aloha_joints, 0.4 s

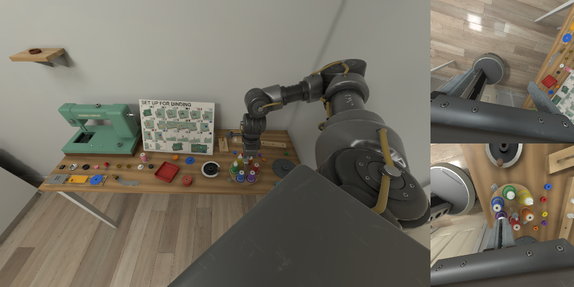R joints 93 70 -114 122 -71 -11 -89, 371 -438 168, 0 0 -100, 77 -64 0, 4. L joints 151 40 -123 131 -69 40 -133, 379 281 482, 0 0 -100, 78 -62 0, 110. Torso joints 811. Base. Camera 112 -49 746, 53 -43 -73, -63 -78 0
[2.633, 0.701, -2.145, 2.288, -1.196, 0.693, -2.324, 1.00, 1.622, 1.213, -1.992, 2.132, -1.244, -0.183, -1.561, 0.04, 0.811, 0.000, 0.000, 0.000]

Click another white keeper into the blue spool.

[2.633, 0.704, -2.145, 2.291, -1.195, 0.691, -2.323, 1.00, 1.520, 1.155, -2.041, 2.097, -1.124, -0.267, -1.560, 0.00, 0.811, 0.000, 0.000, 0.000]
